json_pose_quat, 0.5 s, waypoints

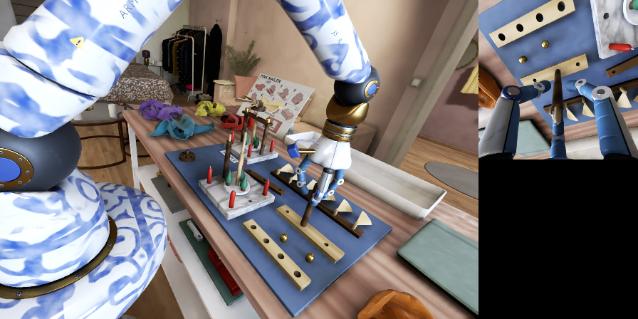R 541 -103 121, 0 0 -100, 76 65 0, 28, tips 0 -22 146, 19 11 146, -19 11 146. Base. Camera 129 -324 408, 54 70 -47, 82 -55 14
{"arm": {"position": [0.541, -0.103, 0.121], "rotation": [0.001, -0.419, -0.908, -0.001], "gripper": 0.028, "thumb": [0.000, -0.022, 0.146], "index": [0.019, 0.011, 0.146], "middle": [-0.019, 0.011, 0.146]}, "base": [0.000, 0.000, 0.000]}

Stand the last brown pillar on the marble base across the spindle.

{"arm": {"position": [0.541, -0.104, 0.120], "rotation": [0.000, -0.414, -0.910, 0.001], "gripper": 0.020, "thumb": [0.000, -0.018, 0.146], "index": [0.016, 0.009, 0.146], "middle": [-0.015, 0.009, 0.146]}}
